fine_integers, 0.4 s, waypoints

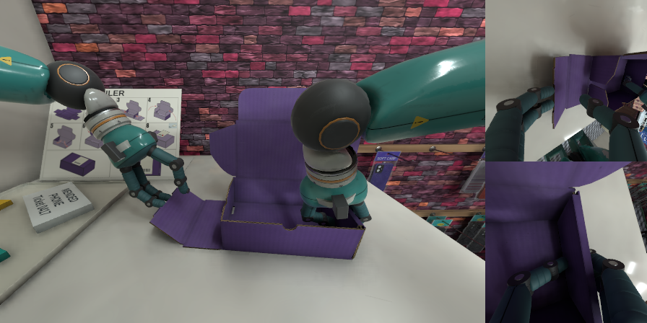R 454 -152 22, 32 -35 -88, -13 -94 33, 2, tips 0 -4 138, 12 14 147, -12 14 147. L 467 169 64, -2 -54 -84, -1 -84 54, 38, tips 0 29 146, 12 -26 146, -12 -26 146. Base. Camera 199 7 251, 92 6 -39, 7 -100 0
45351,-15198,2215,27452,-1041,4870,160,0,-434,13841,1152,1447,14650,-1151,1426,14667,46680,16872,6425,25690,-204,-169,3783,0,2898,14555,1152,-2587,14620,-1151,-2602,14622,0,0,0

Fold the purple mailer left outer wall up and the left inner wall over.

45310,-15460,1367,27490,-1047,4747,2,0,298,13629,1152,-591,13779,-1151,-465,13772,46818,16403,6562,25463,-59,-317,3590,0,2946,14579,1152,-2439,14589,-1152,-2429,14618,2,1,1
